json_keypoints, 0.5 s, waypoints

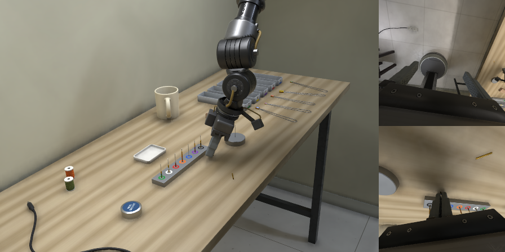R 450 -600 24, 20 -32 -93, 85 53 0, 3. L 510 -53 366, 0 0 -100, 0 -100 0, 110. Camera 1218 -20 562, -69 -58 -43, -63 78 -5
{"right": {"points": [426.5, -561.5, 135.6, 440.7, -605.9, 24.5, 459.8, -594.0, 24.5]}, "left": {"points": [510.2, -53.4, 486.0, 510.0, -118.1, 365.8, 510.1, 11.9, 366.1]}}

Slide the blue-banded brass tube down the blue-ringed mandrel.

{"right": {"points": [434.8, -543.1, 200.7, 456.7, -608.6, 102.1, 465.4, -592.1, 95.0]}, "left": {"points": [509.8, -53.2, 486.3, 509.7, -118.0, 366.2, 509.7, 12.0, 366.4]}}
